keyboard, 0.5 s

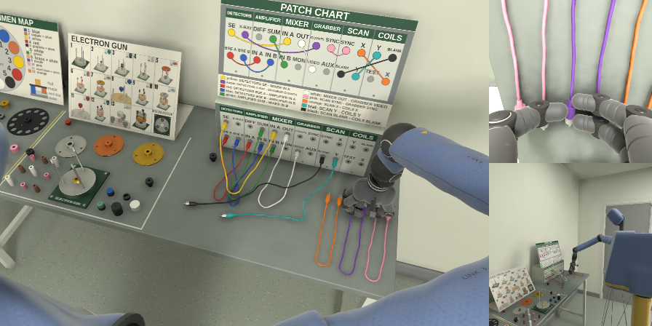R 355 986 667, 4 98 17, -95 -1 32, 5, tips 0 -15 158, 15 11 160, -15 14 160. Base. Camera 1843, 0 75 66, 100 0 0

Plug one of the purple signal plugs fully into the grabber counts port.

> r3 s1 x5 thumb 0 1 0 index 0 -1 0 middle 0 -1 0
